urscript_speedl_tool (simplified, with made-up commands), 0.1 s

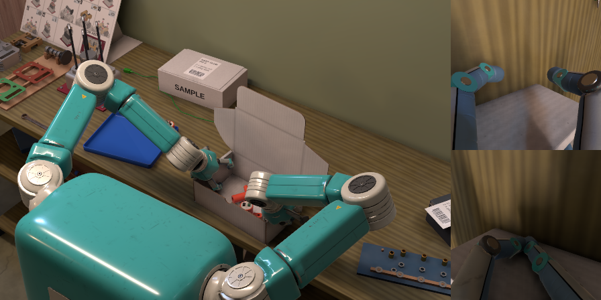R 144 1269 1222, 35 86 37, -92 39 -3, 18, tips 0 -8 122, 4 0 127, 0 24 122, -25 0 122. L -43 1258 1401, 35 76 54, -22 -50 84, 65, tips 0 39 123, 39 0 123, 0 -39 123, -39 0 123. Base. Camera 1296, -1 64 76, 100 1 0

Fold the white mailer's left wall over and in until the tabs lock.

right: speedl(in_tool([-0.021, -0.016, -0.027, -0.10, 0.01, 0.01]), a=5)
right: rq_move(249)
right: set_thumb([0.000, 0.000, 0.000])
right: set_index([0.000, 0.000, 0.000])
right: set_middle([0.000, 0.000, 0.000])
right: set_ring([0.000, 0.000, 0.000])
left: speedl(in_tool([-0.052, 0.042, -0.061, 0.22, 0.04, -0.02]), a=5)
left: rq_move(123)
left: set_thumb([0.000, 0.000, 0.000])
left: set_index([0.000, 0.000, 0.000])
left: set_middle([0.000, 0.000, 0.000])
left: set_ring([0.000, 0.000, 0.000])
set_base([0.000, 0.000, 0.00])
